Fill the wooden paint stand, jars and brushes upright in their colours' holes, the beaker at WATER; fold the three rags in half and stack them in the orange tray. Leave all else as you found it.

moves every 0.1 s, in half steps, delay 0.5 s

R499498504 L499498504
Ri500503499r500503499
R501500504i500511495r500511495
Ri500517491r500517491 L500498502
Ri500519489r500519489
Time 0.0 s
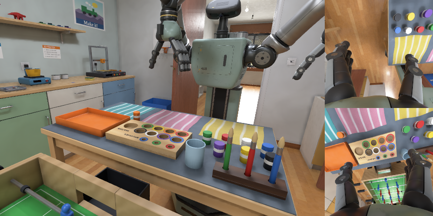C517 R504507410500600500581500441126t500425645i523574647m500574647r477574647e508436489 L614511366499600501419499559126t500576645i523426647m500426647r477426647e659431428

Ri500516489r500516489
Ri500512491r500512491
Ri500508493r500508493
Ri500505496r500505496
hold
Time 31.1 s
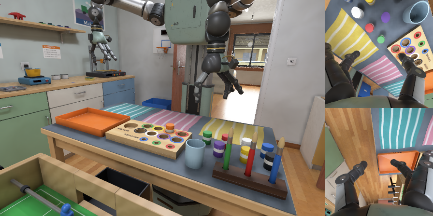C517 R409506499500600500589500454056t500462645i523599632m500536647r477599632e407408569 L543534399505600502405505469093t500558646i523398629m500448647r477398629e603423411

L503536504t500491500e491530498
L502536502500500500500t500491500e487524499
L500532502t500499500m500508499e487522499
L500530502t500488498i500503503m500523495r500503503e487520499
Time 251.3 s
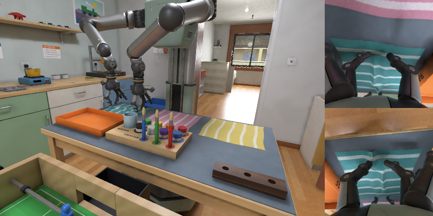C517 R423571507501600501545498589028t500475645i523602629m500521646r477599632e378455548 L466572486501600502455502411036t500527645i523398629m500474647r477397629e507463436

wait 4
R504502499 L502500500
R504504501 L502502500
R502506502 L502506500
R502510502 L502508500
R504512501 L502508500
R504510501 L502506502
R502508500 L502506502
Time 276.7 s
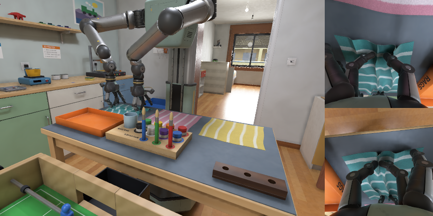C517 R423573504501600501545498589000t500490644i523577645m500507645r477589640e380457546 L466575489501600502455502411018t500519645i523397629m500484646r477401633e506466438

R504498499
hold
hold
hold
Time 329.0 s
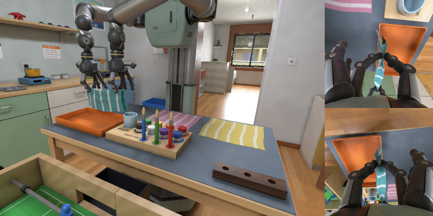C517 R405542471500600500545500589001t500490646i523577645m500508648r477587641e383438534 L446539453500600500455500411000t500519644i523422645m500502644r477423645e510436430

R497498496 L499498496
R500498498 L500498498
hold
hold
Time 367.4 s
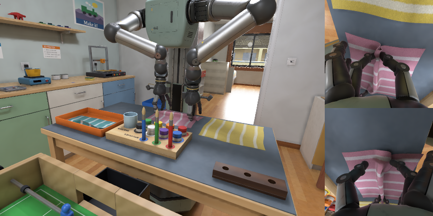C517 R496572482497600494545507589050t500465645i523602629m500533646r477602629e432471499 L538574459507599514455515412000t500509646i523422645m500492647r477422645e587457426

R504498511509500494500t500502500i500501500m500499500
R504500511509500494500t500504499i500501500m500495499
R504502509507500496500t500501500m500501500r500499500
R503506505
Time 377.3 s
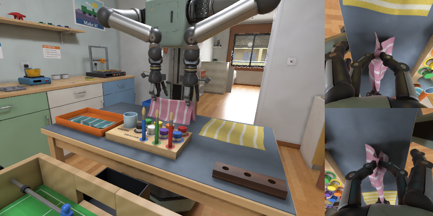C517 R490553480501600502545497589000t500488644i523578645m500506645r477589640e425453496 L532553458501600503455503411000t500509646i523422645m500492647r477422645e589447425

R454482504 L454484504
R452488504 L452488506
R450490504 L450490504
R450492506 L450492506
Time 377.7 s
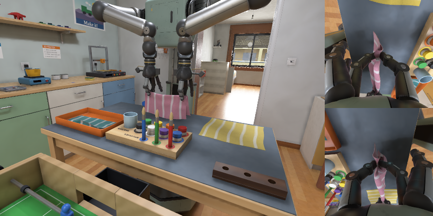C517 R481547478500600501545499589000t500488644i523578645m500506644r477589640e418446498 L523546457500600501455501411000t500509646i523422645m500492647r477422645e581445422

R452494506 L450494506
R452494504 L450494506
R450494504 L452494504e450490496
R450494506 L452492506e447482499
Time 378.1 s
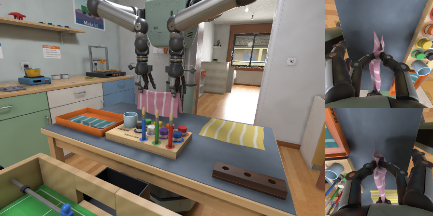C517 R471543478500600500545500589000t500488644i523578645m500506644r477589640e411439502 L513543458500600500455500411000t500509646i523422645m500492647r477422645e569443419

R450494506498500502500 L450492506498500502500e443474502
R450494504 L450494506e446480503
R452494504 L452494504e452492504
R452494504e469502535 L452492504e454496506
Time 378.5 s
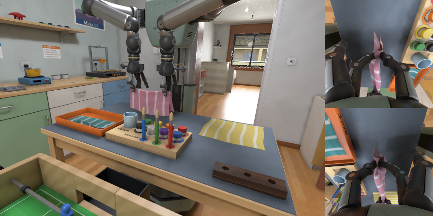C517 R461542479500600500545500589000t500488644i523578645m500506644r477589640e403437508 L503542459501600500455501411000t500509646i523422645m500492647r477422645e557443418

R450494504 L452494504
R450494504 L450494504
R450494504 L450494504
R452496504 L452496504
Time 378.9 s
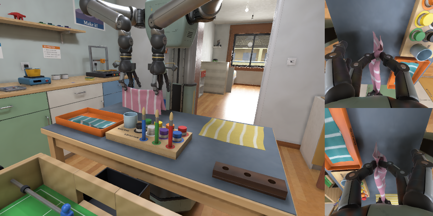C517 R450541480500600500545500589000t500488644i523578645m500506644r477589640e396435515 L492541459500600500455500411000t500509646i523422645m500492647r477422645e545438418

R452498504 L454496504
R452498504 L453498502
R451498502 L451498502
R451498502 L451498502
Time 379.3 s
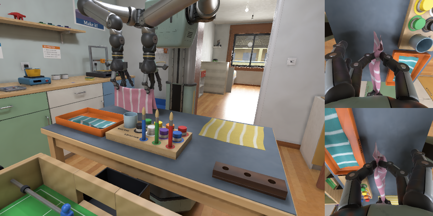C517 R439540480500600500545500589000t500488644i523578645m500506644r477589640e390435522 L481540460500600500455500411000t500509646i523422645m500492647r477422645e536437420

R453498502 L453498502
R457498501 L460498502
R460498502 L464498501
R465498501 L465498501
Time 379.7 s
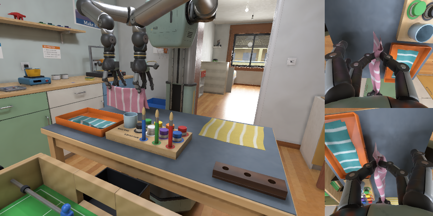C517 R428540481500600500545500589000t500488644i523578645m500506644r477589640e386434529 L470540460500600500455500411000t500509646i523422645m500492647r477422645e527438422

R469498500 L469498500
R474498501e497494507 L474498501
R476498503 L478498501
R480498502 L482498500
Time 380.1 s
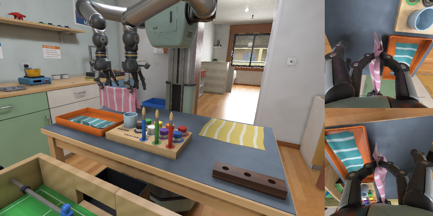C517 R418540480500600500545500589000t500488644i523578645m500506644r477589640e382433535 L460540460500600500455500411000t500509646i523422645m500492647r477422645e519438425

R484500501 L486498501
R490498500 L488498500
R494498501 L492498502
R496498501 L496498501
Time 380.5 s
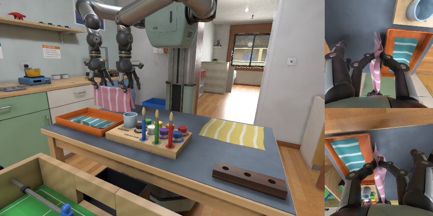C517 R411540481500600500545500589000t500488644i523578645m500506644r477589640e381432538 L454540460500600500455500411000t500509646i523422645m500492647r477422645e514438428

hold
hold
R502498502
hold
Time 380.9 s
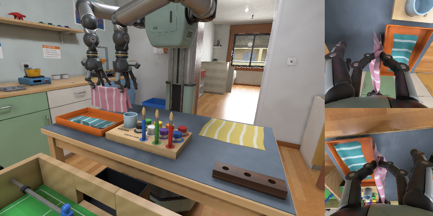C517 R407540481500600500545500589000t500488644i523578645m500506644r477589640e380432540 L450540460500600500455500411000t500509646i523422645m500492647r477422645e511439430

hold
hold
R504498499 L504500501
R506498499 L506500499
hold
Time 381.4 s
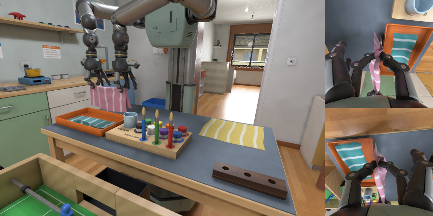C517 R407540481500600500545500589000t500488644i523578645m500506644r477589640e380432540 L449540460500600500455500411000t500509646i523422645m500492647r477422645e510439430

hold
R502498502
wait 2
R502496502 L502496502
Re502504498 Le498496502
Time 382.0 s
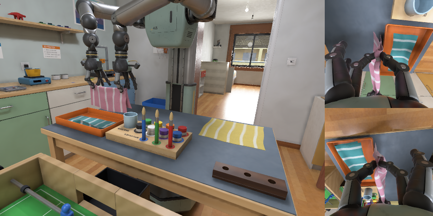C517 R407540480500600500545500589000t500488644i523578645m500506644r477589640e380432540 L450540460500600500455500411000t500509646i523422645m500492647r477422645e511439430

Re502508500 Le500504502
Re502514502 Le502512500
Re501516504 Le504514499
Re501516504 Le502514500
Re500518502 Le504516501
R502498500e502516502 Le502514500
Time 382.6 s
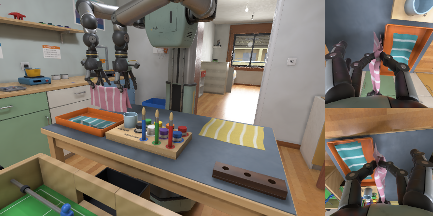C517 R407540481500600500545500589000t500488644i523578645m500506644r477589640e380432540 L450540460500600500455500411000t500509646i523422645m500492647r477422645e511438430

Re502514500 L502500502e500512502
R504500501e502510498 Le500510502
hold
hold
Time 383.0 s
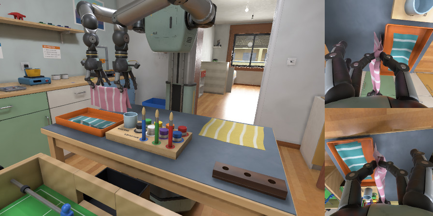C517 R407540481500600500545500589000t500488644i523578645m500506644r477589640e380435542 L450540460500600500455500411000t500509646i523422645m500492647r477422645e511441429

R502498500
hold
hold
hold
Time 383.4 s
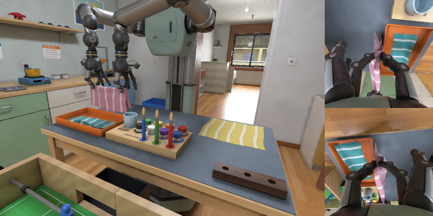C517 R407540481500600500545500589000t500488644i523578645m500506644r477589640e380437543 L450540460500600500455500411000t500509646i523422645m500492647r477422645e512443429

hold
R502498498 L502500498e495488505
R499500496 L499500496e495482505
R498500492 L499498494e495486505
R498500490 L498500490e495486505
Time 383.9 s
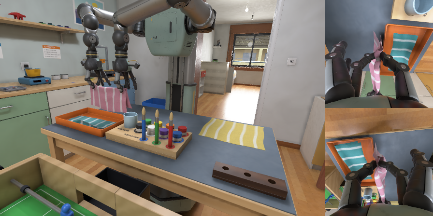C517 R407540480500600500545500589000t500488644i523578645m500506644r477589640e380437543 L450540460500600500455500411000t500509646i523422645m500492647r477422645e512443429

R495500487 L495502487e495488505
R493500485 L495500485e491488508
R495502485 L493500485e491488508
R495502485 L495500485
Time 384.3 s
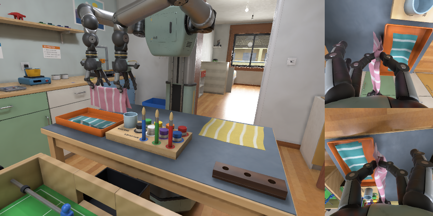C517 R407540480500600500545500589000t500488644i523578645m500506644r477589640e380438542 L449540459500600500455500411000t500509646i523422645m500492647r477422645e512441430

R495502485500498500500 L495502485
R492504483 L495506485
R495508485 L495508487
R496510489 L498510488
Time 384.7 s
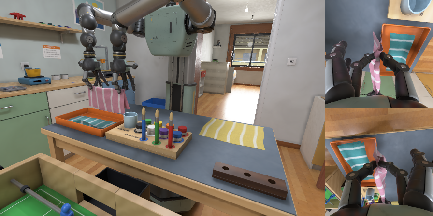C517 R405540476500600500545500589000t500488644i523578645m500506644r477589640e381438540 L448540456500600500455500411000t500509646i523422645m500492647r477422645e511438431

R496512493 L498514492
R499514494 L499516494500500500500
R498516492 L499516494
R498516492 L499516494
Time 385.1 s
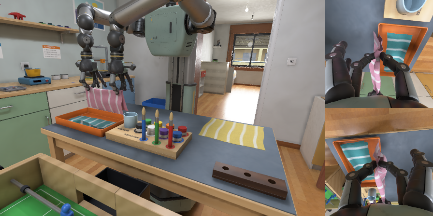C517 R403542473500600500545500590000t500488644i523578645m500506644r477589640e382439538 L446542453500600500455500411000t500509646i523422645m500492647r477422645e510437431

R498516492 L499516494
R498514492 L498516492
R498514492 L498514492
R496514491 L498512490
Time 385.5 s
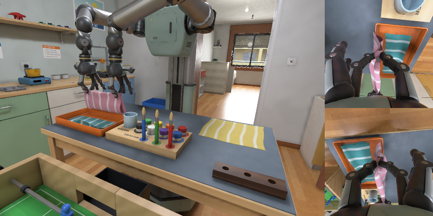C517 R402545471500600500545500590000t500488644i523578645m500506645r477589640e383441536 L445545451500600500455500411000t500509646i523422645m500492647r477422645e509440432

R496512489 L498512488500500500500
R495510487 L498512488e496518501
R495510487 L496510489
R495510487 L495510487
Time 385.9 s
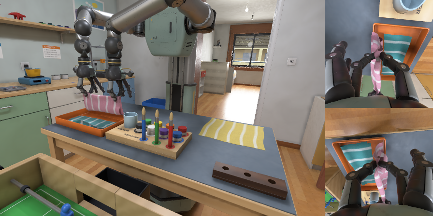C517 R402549469500600500544500590000t500488644i523578645m500506645r477589640e383443533 L444549449500600500455500411000t500509646i523422645m500492647r477422645e508442432

R496510489 L495510487
R496510489502500500500 L496510489502500500500
R495510487 L495508487
R495508485502500500500 L495508487502500500500
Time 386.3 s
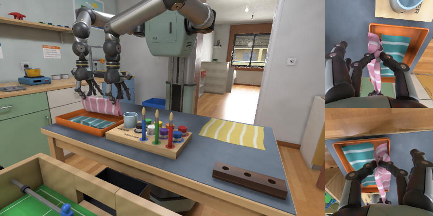C517 R400552466500600500544500590000t500488644i523578645m500506644r477589640e385445531 L443552447500600500455500411000t500509646i523422645m500492647r477422645e508445432

R495508487502500500500 L495508487502500500500
R494508489 L497508486502500500500
R494506489502500500500 L498506488
R496504491 L498504492502500500500
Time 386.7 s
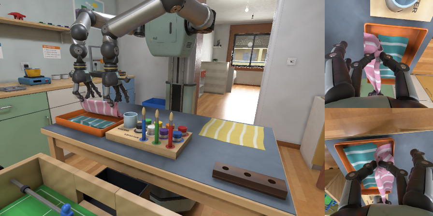C517 R399554463501600501544499590000t500488644i523578645m500506645r477589640e386447528 L441554444501600501455501411000t500509646i523422645m500492647r477422645e507447432

R499504494 L499502494
R499502496 L499502496
R502500498 L500500498
L502500500
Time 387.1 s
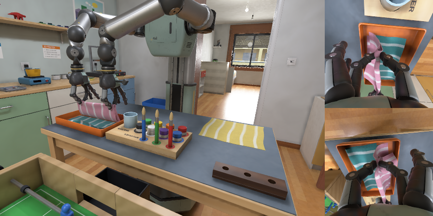C517 R397556460501600502545498590000t500488644i523578645m500506645r477589640e388449525 L440556440501600503455503411000t500509646i523422645m500492647r477422645e505448433

hold
hold
R500498500502500500500
hold
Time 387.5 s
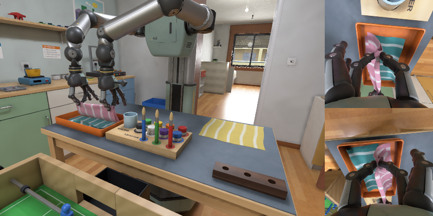C517 R396557458502600503544497590000t500488644i523578645m500506645r477589640e390450523 L439557439501600503455504411000t500509646i523422645m500492647r477422645e505449434

R502498502
hold
hold
R502498500 L502498500
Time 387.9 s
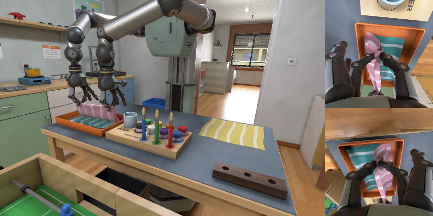C517 R396557458502600503544497590000t500488644i523578645m500506645r477589640e390450523 L439557439501600503455504411000t500509646i523422645m500492647r477422645e505450434

R502498498 L502498498
R499500496 L499500496502500498500
R497500495 L499500494
R496502491502500500500 L496502491
R496502489 L495504487502500500500
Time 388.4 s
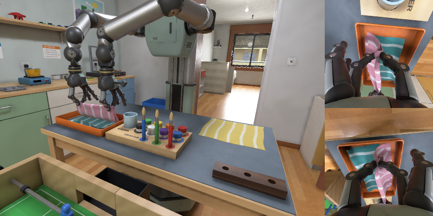C517 R396557458502600503544496589000t500488644i523578645m500506645r477589640e390450522 L439557439501600503455504411000t500509646i523422645m500492647r477422645e505450434

R495504487502500500500 L497506486
R495508487 L497508486502500500500
R495510487502500500500 L496510489502500500500
R494512489502500500500 L496510489502500500500
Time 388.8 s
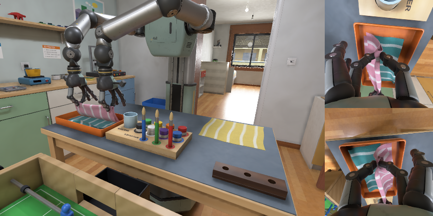C517 R395558456502600504545496589000t500488644i523578645m500506645r477589640e391451521 L438558438502600504455505411000t500509646i523422645m500492647r477422645e503450434

R496512489502500500500 L495510487
R496512491502500500500 L496512489502500500500
R496512491502500500500 L496514489
R496514491502500500500 L498512488502500500500
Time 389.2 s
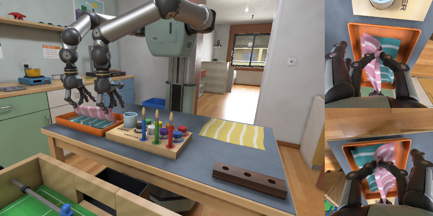C517 R394560453503600505544494589000t500488644i523578645m500506645r477589640e394452517 L437559434503600506455507411000t500509646i523422645m500492647r477422645e502452436

R496514491 L498512490
R496514493502500500500 L496514493
R496514493 L496514493500500500500
R499514494 L498514492502500500500
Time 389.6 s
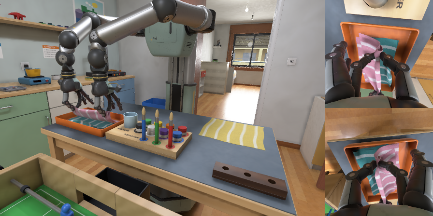C517 R392563451504600507544492589000t500488644i523578645m500506645r477589640e398455513 L435562432504600507455508411000t500509646i523422645m500492647r477422645e499454438

R497514496 L498514492
R499512496 L499512494
R499510496502500500500 L501510496
R502508498 L502508498500500498500
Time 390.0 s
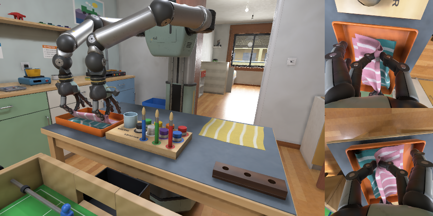C517 R391566448504600509544490589000t500488644i523578645m500506645r477589640e403459509 L434566429504600508455509411000t500509646i523422645m500492647r477422645e497458440

R502504500 L504504497
L502500500
R501500506 L502500502
hold
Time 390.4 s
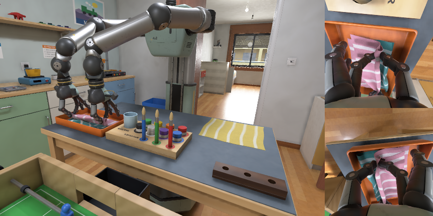C517 R390569446505600509544490589000t500488644i523578645m500506645r477589640e407463506 L433569427504599509455510411000t500509646i523422645m500492647r477422645e494461443

hold
hold
hold
hold
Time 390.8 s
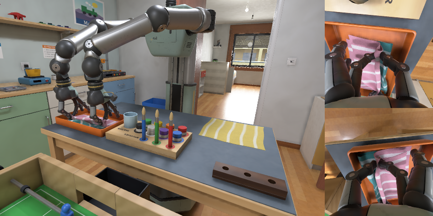C517 R390570445505599509544490589000t500488644i523578645m500506645r477589640e411466504 L433570427505599509455511411000t500509646i523422645m500492647r477422645e493463444

R504496507 L505498503
hold
L505496503
hold
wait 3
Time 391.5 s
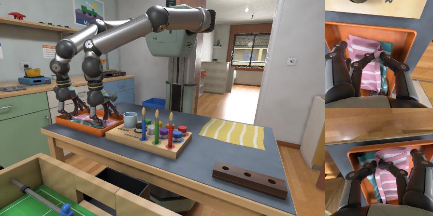C517 R390571446505599509544490589000t500488644i523578645m500506645r477589640e410466504 L433570427505599509455511411000t500509646i523422645m500492647r477422645e492463445

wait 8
Rt500512495i500501500m500482491 Lt500483491i500499500m500524487r500499500
Rt500507497i500509495m500491495r500504497 Lt500491495i500491495m500514493r500491495
Rt500499500i500514492m500503500r500511491 Lt500502498i500486492m500500498r500483491
Rt500495501i500518489m500509502r500510492 Lt500507499i500486492m500493500r500478486
Ri500517489m500509502r500510492 Lt500507500i500483488m500492500r500485490
Rr500507495 Lt500507500
Ri500505495m500502501 Lt500503500m500497500r500497497
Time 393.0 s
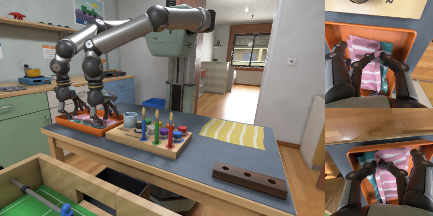C517 R390570446505599509544490589000t500488644i523579645m500506645r477589640e410465504 L433570427505599509455511411000t500509646i523422645m500492647r477422645e493463444

Rr500504496
Ri500503497r500504496 Lm500501500
Ri500502498 Lr500499499
hold
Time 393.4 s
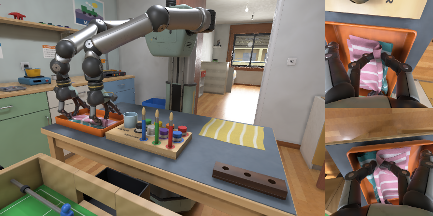C517 R390570446505599509544490589010t500485644i523597634m500513646r477595636e410465504 L433570427505599509455511411009t500514645i523405635m500487646r477401632e493463444

hold
hold
R503498504i500503498 L502500502
R502498502496500503500 L500500498496500503500
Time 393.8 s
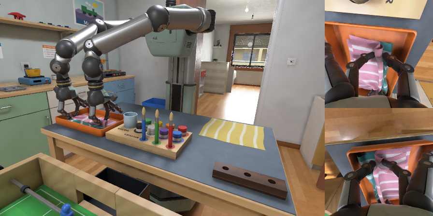C517 R390570446505599509544490589014t500484645i523599632m500515647r477601631e410465504 L433570427505599509455511411015t500517645i523398629m500484646r477398630e493463444

R502498498495500503500i500504496 L499500496495500503500
R499498496495500503500 L499498494495500503500
R501500496493500504500 L497500495493500504500
R501500496493500504500 L496500493493500504500
R499498494493500504500 L496500493493500504500
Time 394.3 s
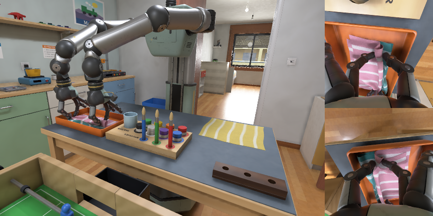C517 R390570446505599509544490589014t500483645i523598633m500515647r477603629e410466504 L433570427505599509455511411014t500517645i523398629m500485646r477398629e493463445

R498498492493500504500 L498500492493500504500
R500498492493500504500 L498498492495500503500
R501496494495500503500 L496498491495500503500
R501496494495500503500 L496498493495500503500
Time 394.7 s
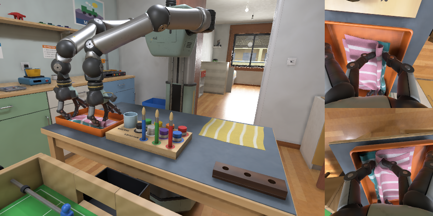C517 R389571444502600505544494589014t500483645i523602630m500515647r477603629e407464506 L432571425503600505455506411014t500517645i523398629m500485646r477398629e493462444

R499498494494500501500 L499500494495500503500
R499498496494502501500 L499498494
L500498498496500503500
R502498500 L502498500
